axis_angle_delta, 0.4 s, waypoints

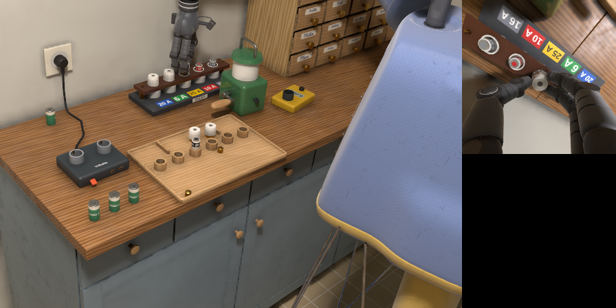R 799 -169 959, 1 1 -100, -28 96 1, 26, tips 0 -25 176, 15 23 178, -15 23 178. Camera -201 1221 1817, 41 -71 -57, -83 -55 9

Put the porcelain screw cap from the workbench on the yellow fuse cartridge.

position: 0.1 0.1 0.6; rotation: 0.00 0.00 1.00 45.2; gripper: 2.7; thumb: 0.0 -0.1 0.0; index: 0.0 0.0 -0.1; middle: 0.0 0.1 -0.1
